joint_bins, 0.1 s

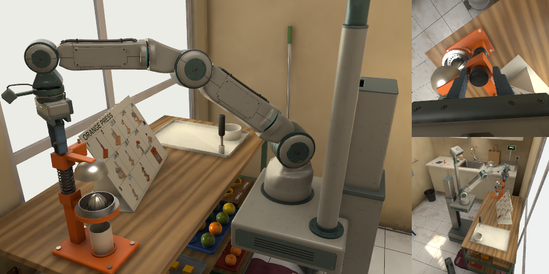R joints -31 45 15 43 -10 93 -21, 571 388 317, -1 2 -100, 89 -46 -1, 42. Torso joints 490. Base. Camera -108 1010 702, 37 -84 -40, -92 -40 -1

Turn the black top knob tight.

131 129 135 127 123 129 88 98 128 128 128 128
